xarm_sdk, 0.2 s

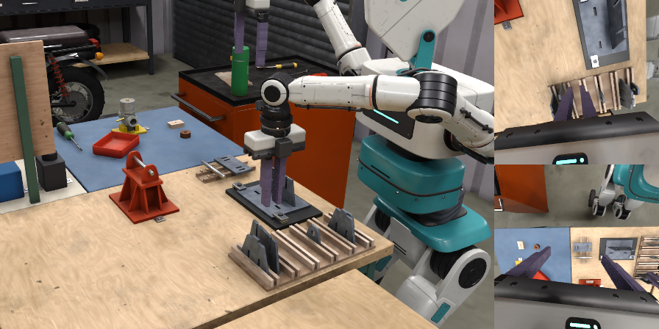R 376 -341 1179, 0 0 -100, 0 100 0, 128. L 518 92 968, -1 0 -100, -100 -7 1, 18. Camera 1067 1069 1583, -40 -81 -43, -90 43 4
right.set_servo_cartesian([376.5, -340.8, 1178.5, 179.9, 0.0, -180.0])
right.set_gripper_position(850)
left.set_servo_cartesian([517.8, 92.0, 968.2, 179.6, -0.2, -85.9])
left.set_gripper_position(118)

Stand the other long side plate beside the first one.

right.set_servo_cartesian([376.5, -341.2, 1178.4, 180.0, 0.0, -180.1])
left.set_servo_cartesian([545.5, 130.8, 965.2, 180.1, 0.3, -86.9])
